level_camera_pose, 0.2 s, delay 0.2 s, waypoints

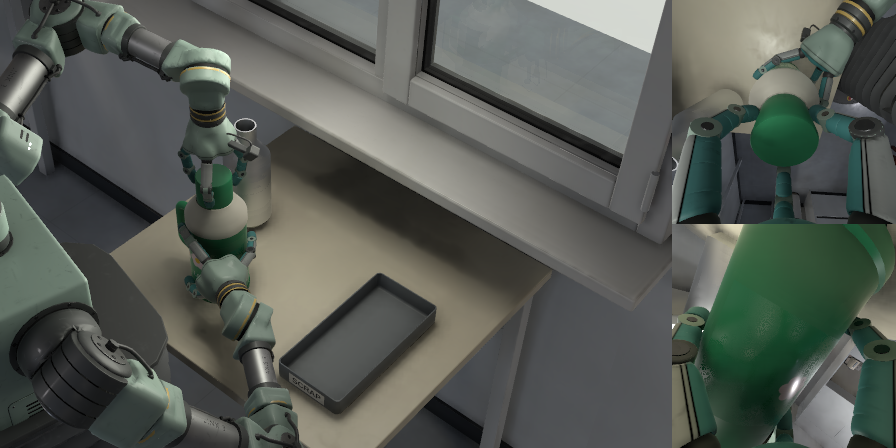R -207 1412 1412, -39 18 90, -92 0 -40, 136, tips 0 -91 141, 63 36 146, -55 33 146. L -185 1261 1419, 0 100 0, -6 0 -100, 63, tips 0 40 147, 34 -20 147, -33 -19 147. Base. Camera 1509, 2 69 72, 100 -3 0
R448853603461518590408500460136t500500500i500500500m500500500 L454815605500600500494500400063t500500500i500500500m500500500 B500500500

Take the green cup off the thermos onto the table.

R448854603461518590408500460007t500563506i441462488m555464483 L454815605499600500494500400054t500493498i490507496m513507497
